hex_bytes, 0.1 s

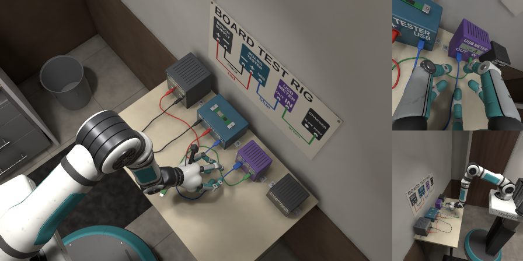R 51 1285 388, 76 59 26, 13 25 -96, 48, tips 0 -32 146, 30 -10 147, 19 26 147, -19 26 147, -30 -10 146. Base. Camera 1369, -1 92 39, 100 1 0

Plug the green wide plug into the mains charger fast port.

7B87F27BD71481B8CDB21800800800800800800800800800800800800800800800800800800
